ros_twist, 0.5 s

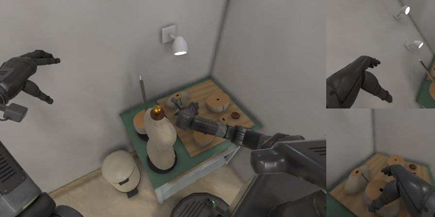R 511 -330 840, 55 -18 -81, -19 -98 9, 96, tips 15 -14 122, 21 108 124, 4 108 124, -13 109 121, -28 104 102. L 644 144 1317, 33 -47 -82, -47 67 -57, 96, tips 15 12 123, 21 -106 124, 4 -106 125, -13 -107 122, -28 -104 102. Base. Camera 164 170 1640, 44 -41 -80, -72 -70 -3

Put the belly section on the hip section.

right_twist: {linear: {x: -0.005, y: -0.005, z: -0.083}, angular: {x: 0.00, y: 0.00, z: -0.08}}
right_gripper: {position: 0.096}
right_thumb: {thumb_x: 0.000, thumb_y: 0.000, thumb_z: 0.000}
right_index: {index_x: 0.000, index_y: 0.000, index_z: 0.000}
right_middle: {middle_x: 0.000, middle_y: 0.000, middle_z: 0.000}
right_ring: {ring_x: 0.000, ring_y: 0.000, ring_z: 0.000}
right_little: {little_x: 0.000, little_y: 0.000, little_z: 0.000}
left_twist: {linear: {x: 0.000, y: 0.000, z: 0.000}, angular: {x: 0.00, y: 0.00, z: 0.00}}
left_gripper: {position: 0.096}
left_thumb: {thumb_x: 0.000, thumb_y: 0.000, thumb_z: 0.000}
left_index: {index_x: 0.000, index_y: 0.000, index_z: 0.000}
left_middle: {middle_x: 0.000, middle_y: 0.000, middle_z: 0.000}
left_ring: {ring_x: 0.000, ring_y: 0.000, ring_z: 0.000}
left_little: {little_x: 0.000, little_y: 0.000, little_z: 0.000}
cmd_vel: {linear: {x: 0.000, y: 0.000}, angular: {z: 0.000}}
